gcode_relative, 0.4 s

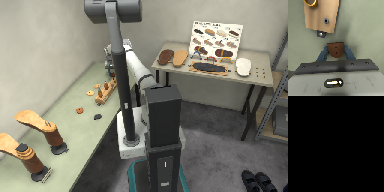R 739 228 15, 0 0 -100, 20 98 0, 52. Base. Camera -762 141 1037, 75 -8 -66, -15 -99 -5

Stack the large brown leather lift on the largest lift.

G91 G1 X-32.2 Y39.9 Z56.7 A0.1 B0.1 C-6.8 S41.4
